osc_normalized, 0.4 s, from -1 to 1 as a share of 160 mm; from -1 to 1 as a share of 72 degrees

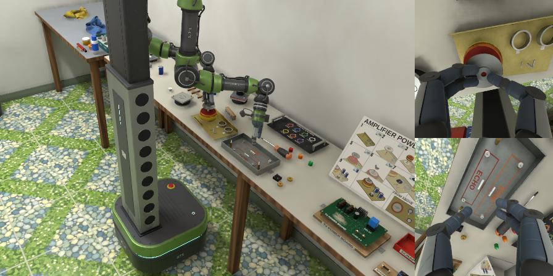R 294 -410 112, 1 1 -100, 77 64 1, 42, tips 0 -30 146, 12 29 147, -12 29 147. L 295 -30 89, 0 0 -100, -32 -95 0, 12, tips 0 14 129, 12 -16 131, -12 -15 131. Base. Camera -698 -1436 1101, 47 67 -58, 83 -55 4

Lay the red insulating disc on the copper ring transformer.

[0.003, -0.635, -0.025, -0.001, 0.003, -0.242, 0.34, 0.000, 0.000, 0.000, 0.000, 0.000, 0.000, 0.000, 0.000, 0.000, 0.001, -0.002, -0.011, 0.000, 0.000, 0.000, 1.00, 0.000, 0.000, 0.000, 0.000, 0.000, 0.000, 0.000, 0.000, 0.000, 0.000, 0.000, 0.000]
